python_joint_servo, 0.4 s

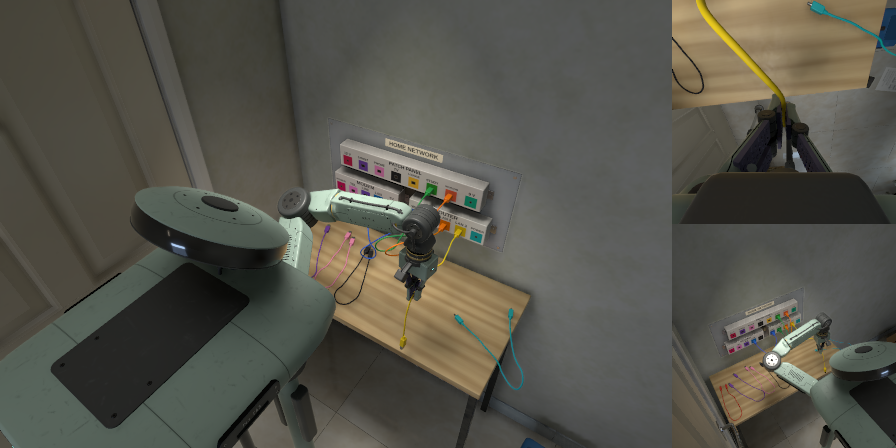R joints -37 104 67 122 -114 -101 -82, 555 -167 204, 0 0 -100, -13 -99 0, 2. Torso joints 588. Base. Camera -167 -499 1123, 59 48 -65, 59 -81 -6
arm.servo_j([-0.653, 1.815, 1.175, 2.126, -1.997, -1.760, -1.436])
arm.gripper.move(0.002)
torso.move(0.588)
base.move(0.000, 0.000, 0.000)

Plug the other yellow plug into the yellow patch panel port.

arm.servo_j([-0.789, 1.804, 1.211, 2.122, -1.964, -1.746, -0.591])
arm.gripper.move(0.000)
